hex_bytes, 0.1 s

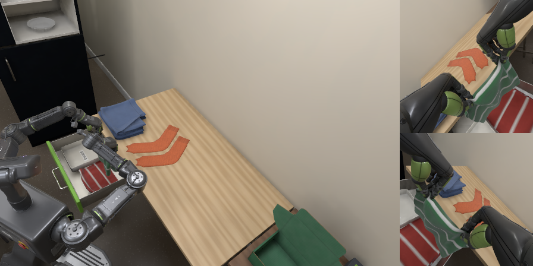R -342 1220 963, -5 100 3, 55 0 84, 0, tips 15 38 125, 21 52 126, 5 53 125, -13 47 122, -28 49 109. L -432 1221 1074, 3 100 -6, -95 1 -30, 0, tips 15 -37 125, 22 -50 126, 2 -49 125, -13 -47 122, -27 -49 110. Base. Camera 2217, 10 72 69, 99 -14 0

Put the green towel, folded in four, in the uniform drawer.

7FF80A86C800800800FFF8008008008008008008008008008008008008008008007F07FD869800800800FFF800800800800800800800800800800800800800800800800800800
